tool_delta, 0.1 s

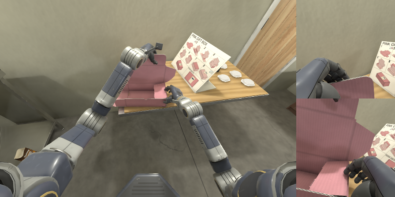R 111 518 474, -43 80 42, 17 -39 90, 68, tips 14 8 124, 21 90 125, 4 90 124, -13 84 122, -28 86 110. L 40 317 579, 50 76 43, 13 42 -90, 40, tips 15 -19 124, 21 -74 125, 4 -75 125, -12 -75 122, -27 -77 109. Base. Head 0 49. Camera 1366, 0 75 66, 100 0 0

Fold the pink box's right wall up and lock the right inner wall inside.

R501497508503500500498t501501500i499500500m500497501r500500500l500500500 L499499501500500500500t500500500i500500500m501500500r500500500l500500500 B500500500
